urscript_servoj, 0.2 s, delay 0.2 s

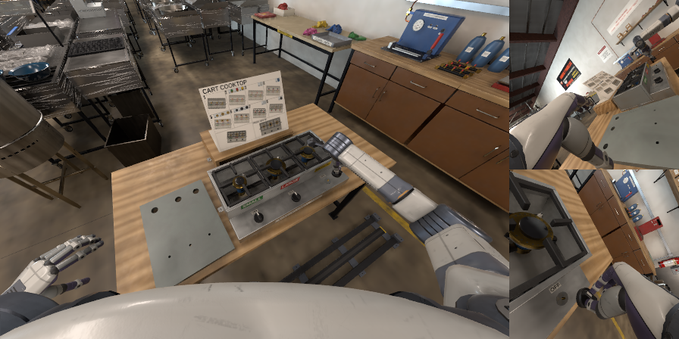R joints 41 42 -49 91 16 -96 69, 579 -363 943, -17 -19 -97, 74 -67 0, 2, tips 15 34 125, 16 57 126, 7 44 68, -10 41 60, -22 40 54. L joints -49 11 63 112 123 -77 -85, 208 439 1011, 56 -32 -76, -66 38 -65, 96, tips 15 12 123, 21 -106 124, 4 -106 125, -13 -107 121, -28 -104 102. Torso joints 818. Base. Head 0 52. Camera 126 0 1523, 62 0 -79, 0 -100 0
servoj([0.7212, 0.7249, -0.8638, 1.5833, 0.2871, -1.6836, 1.2065]) # right
rq_move(251) # right
set_thumb([0.015, 0.034, 0.125]) # right
set_index([0.016, 0.057, 0.126]) # right
set_middle([0.007, 0.044, 0.068]) # right
set_ring([-0.010, 0.041, 0.060]) # right
set_little([-0.022, 0.040, 0.054]) # right
servoj([-0.8471, 0.2003, 1.0967, 1.9618, 2.1475, -1.3516, -1.4772]) # left
rq_move(0) # left
set_thumb([0.015, 0.012, 0.123]) # left
set_index([0.021, -0.106, 0.124]) # left
set_middle([0.004, -0.106, 0.125]) # left
set_ring([-0.013, -0.107, 0.121]) # left
set_little([-0.028, -0.104, 0.102]) # left
set_torso([0.818])
set_base([0.000, 0.000, 0.0000])
set_head([0.0015, 0.9064])

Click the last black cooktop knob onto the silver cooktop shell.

servoj([0.7175, 0.5991, -0.8464, 1.4069, 0.2164, -1.7731, 1.3807]) # right
rq_move(255) # right
set_thumb([0.016, 0.040, 0.124]) # right
set_index([0.017, 0.051, 0.124]) # right
set_ring([-0.010, 0.042, 0.059]) # right
set_little([-0.021, 0.041, 0.054]) # right
set_ring([-0.013, -0.107, 0.122]) # left
set_little([-0.029, -0.105, 0.102]) # left
set_base([0.000, 0.000, 0.0002])
